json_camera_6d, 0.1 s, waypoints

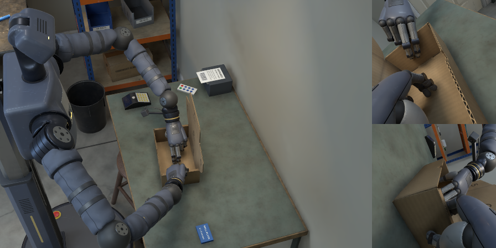R -14 212 1845, 42 29 86, -32 -84 44, 10, tips 16 46 122, 23 71 125, 6 69 125, -10 43 56, -22 42 51. L -52 113 1970, 1 68 74, -27 -71 65, 72, tips 15 -3 124, 24 -93 125, 7 -88 125, -10 -41 65, -21 -40 59. Base. Camera 1543, 0 -68 -74
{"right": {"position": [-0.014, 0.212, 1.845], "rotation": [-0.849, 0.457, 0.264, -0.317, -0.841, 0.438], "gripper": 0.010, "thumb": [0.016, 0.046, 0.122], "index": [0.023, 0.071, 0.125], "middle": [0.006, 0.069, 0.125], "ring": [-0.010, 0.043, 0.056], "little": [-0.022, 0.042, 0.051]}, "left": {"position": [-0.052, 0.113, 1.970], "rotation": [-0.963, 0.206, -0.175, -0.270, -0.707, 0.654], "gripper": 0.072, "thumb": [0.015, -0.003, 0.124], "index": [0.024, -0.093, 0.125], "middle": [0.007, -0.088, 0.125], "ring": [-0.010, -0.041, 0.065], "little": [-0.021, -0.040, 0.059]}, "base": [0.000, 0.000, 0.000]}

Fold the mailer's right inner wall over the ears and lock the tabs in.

{"right": {"position": [-0.012, 0.210, 1.843], "rotation": [-0.849, 0.456, 0.267, -0.311, -0.840, 0.445], "gripper": 0.001, "thumb": [0.017, 0.070, 0.109], "index": [0.022, 0.062, 0.123], "middle": [0.005, 0.050, 0.117], "ring": [-0.011, 0.043, 0.056], "little": [-0.021, 0.041, 0.051]}, "left": {"position": [-0.054, 0.120, 1.982], "rotation": [-0.965, 0.195, -0.175, -0.262, -0.710, 0.653], "gripper": 0.076, "thumb": [0.016, -0.002, 0.124], "index": [0.024, -0.093, 0.125], "middle": [0.006, -0.092, 0.126], "ring": [-0.010, -0.041, 0.064], "little": [-0.021, -0.040, 0.058]}, "base": [0.000, 0.000, 0.000]}
